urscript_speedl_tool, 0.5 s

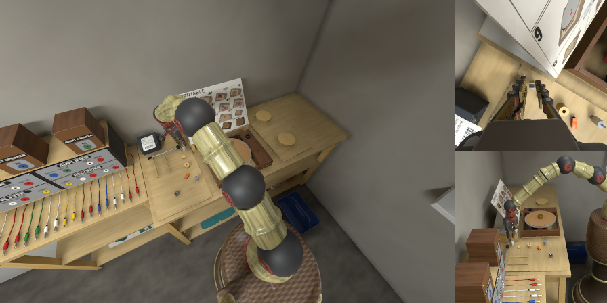R -281 807 664, 11 98 17, 86 -1 -51, 20. Base. Camera 899, 0 80 59, 100 0 0

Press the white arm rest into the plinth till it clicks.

speedl(in_tool([0.000, -0.001, 0.005, 0.00, 0.00, 0.00]), a=5)
rq_move(216)
set_base([0.000, 0.000, 0.000])
